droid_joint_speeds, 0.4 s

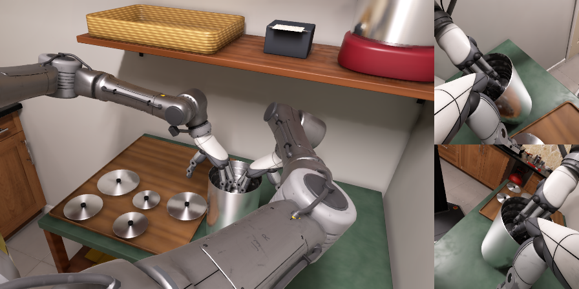R joints 74 11 -59 50 94 -85 -68, 687 36 165, 0 -21 -98, -45 87 -19, 93, tips 10 -4 134, 25 105 136, 6 106 136, -11 105 131. L joints 58 57 -67 107 82 -58 -3, 609 187 168, -17 14 -98, -44 88 20, 93, tips 10 4 134, 25 -106 135, 6 -106 135, -11 -105 132. Torso joints 891. Base. Camera 153 -344 733, 58 62 -52, 75 -66 5

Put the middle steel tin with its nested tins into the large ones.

[-0.03, -0.06, -0.01, -0.11, -0.03, 0.04, -0.07, 0.25, 0.000, 0.000, 0.000, 0.000, 0.000, 0.000, 0.000, 0.000, 0.000, 0.000, 0.002, 0.001, -0.05, -0.03, -0.02, -0.04, -0.05, 0.04, -0.02, 0.24, 0.000, 0.000, 0.000, -0.001, 0.001, 0.002, 0.000, 0.000, 0.000, 0.000, 0.000, 0.000, 0.000, 0.000, 0.000, 0.000]
